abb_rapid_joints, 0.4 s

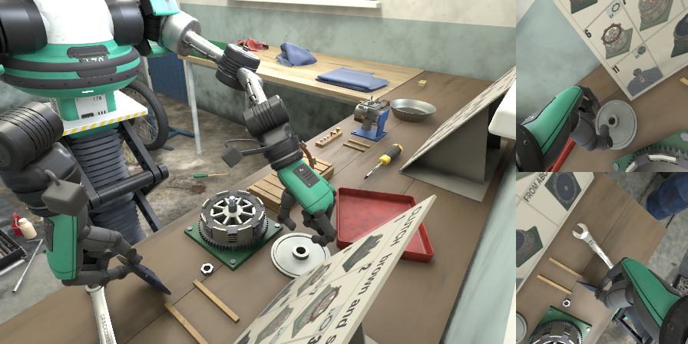R joints 76 49 -73 90 81 -84 132, 523 -136 90, 8 67 -74, -1 -74 -67, 0, tips 16 41 124, 17 53 124, 7 45 63, -10 43 56, -22 42 51. L joints 75 16 -72 60 38 -64 48, 660 112 49, 1 -1 -100, -100 -1 -1, 20, tips 16 -22 106, 17 -72 107, 6 -43 72, -10 -40 64, -21 -39 58. Torso joints 231. Base. Camera 858 -232 436, -56 63 -54, 75 67 0
T_ROB_R: MoveAbsJ [76.1,48.9,-72.7,89.8,80.8,-84.3,131.6], vmax, fine, tool0;
T_ROB_R: g_MoveTo 0.0;
T_ROB_R: Set_thumb [15.6,40.6,123.8];
T_ROB_R: Set_index [16.7,52.8,123.9];
T_ROB_R: Set_middle [6.7,45.1,62.6];
T_ROB_R: Set_ring [-9.7,42.8,55.9];
T_ROB_R: Set_little [-21.9,42.1,51.1];
T_ROB_L: MoveAbsJ [75.4,15.8,-72.1,60.3,38.3,-64.3,47.6], vmax, fine, tool0;
T_ROB_L: g_MoveTo 20.2;
T_ROB_L: Set_thumb [16.4,-22.2,106.3];
T_ROB_L: Set_index [16.9,-72.0,106.9];
T_ROB_L: Set_middle [6.4,-43.0,72.3];
T_ROB_L: Set_ring [-10.0,-40.3,63.7];
T_ROB_L: Set_little [-20.9,-39.3,57.8];
Set_torso [231.4];
Set_base [0.0,0.0,0.0];

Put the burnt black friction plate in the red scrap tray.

T_ROB_R: MoveAbsJ [75.9,48.5,-72.9,89.3,80.7,-84.0,131.6], vmax, fine, tool0;
T_ROB_R: Set_thumb [17.0,48.1,121.4];
T_ROB_R: Set_index [17.5,46.5,121.4];
T_ROB_R: Set_middle [6.6,45.2,63.2];
T_ROB_R: Set_ring [-9.8,43.1,55.8];
T_ROB_R: Set_little [-21.4,41.3,51.1];
T_ROB_L: MoveAbsJ [77.6,22.1,-71.6,77.6,39.7,-75.0,52.8], vmax, fine, tool0;
T_ROB_L: g_MoveTo 17.2;
T_ROB_L: Set_thumb [17.3,-24.2,106.5];
T_ROB_L: Set_index [17.6,-68.8,107.3];
T_ROB_L: Set_middle [6.4,-43.7,74.0];
T_ROB_L: Set_ring [-10.0,-40.5,64.8];
T_ROB_L: Set_little [-20.9,-39.3,59.8];
Set_torso [232.5];
Set_base [-0.1,-0.1,0.0];
